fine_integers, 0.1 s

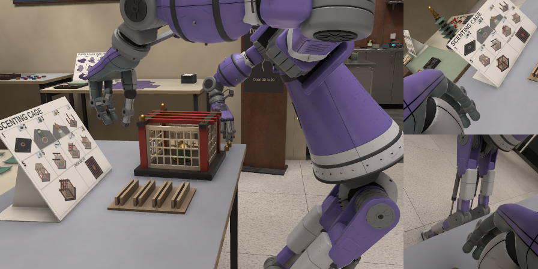R 286 -485 57, 0 0 -100, -50 87 0, 32, tips 15 23 124, 24 70 125, 6 70 125, -10 40 66. L 396 381 322, 0 0 -100, -91 42 0, 24, tips 15 -27 125, 24 -66 125, 6 -66 125, -10 -40 66. Base. Camera 109 1093 481, 17 -95 -25, -99 -17 -2
28639,-48507,5668,-8142,30317,-13,3195,1513,2332,12437,2375,7017,12532,598,7036,12498,-1004,4037,6577,39637,38056,32218,-16893,26446,46,2422,1454,-2693,12452,2414,-6636,12506,643,-6595,12537,-974,-4012,6588,0,0,0

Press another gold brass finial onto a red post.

28735,-48491,3368,-8143,30330,-9,3179,1528,2276,12444,2374,6958,12540,596,7041,12494,-1006,4028,6520,39658,38044,32199,-16894,26450,50,2418,1468,-2716,12451,2415,-6639,12505,640,-6598,12533,-972,-4011,6596,21,-21,0
